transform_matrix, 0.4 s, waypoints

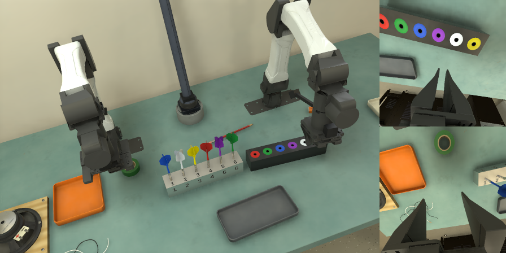R 263 -290 166, 0 1 -100, 1 100 1, 75. L 365 261 110, 15 -8 -99, 10 99 -6, 14. Camera 914 -173 869, -70 12 -70, 30 95 -13
right matrix: -1.000 0.015 0.000 0.263 0.015 1.000 0.013 -0.290 0.000 0.013 -1.000 0.166; gripper: 0.075
left matrix: -0.984 0.098 0.147 0.365 0.087 0.993 -0.078 0.261 -0.154 -0.064 -0.986 0.110; gripper: 0.014

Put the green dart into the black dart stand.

left matrix: -0.809 0.302 0.504 0.304 0.209 0.950 -0.234 0.193 -0.549 -0.084 -0.831 0.118
